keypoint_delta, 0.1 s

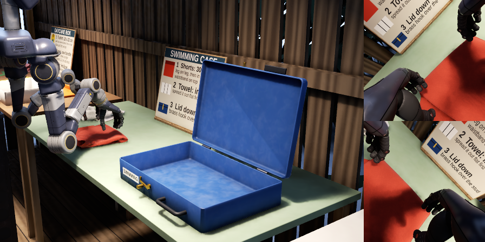R -345 636 2098, -4 100 -4, 71 6 71, 48, tips 15 15 124, 21 78 125, 4 79 125, -12 79 121, -28 80 110. L -458 636 2259, -6 100 -2, -92 -6 -39, 48, tips 15 -15 125, 21 -78 125, 4 -78 125, -13 -79 122, -28 -81 109. Base. Camera 716, 0 28 96, 100 1 0

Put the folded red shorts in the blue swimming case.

R527506521489497497501501497t500500500i500500500m500500500r500500500l500500500 L528506526492497493498501501t500500500i500499500m500500500r500500500l500500500 B500500500
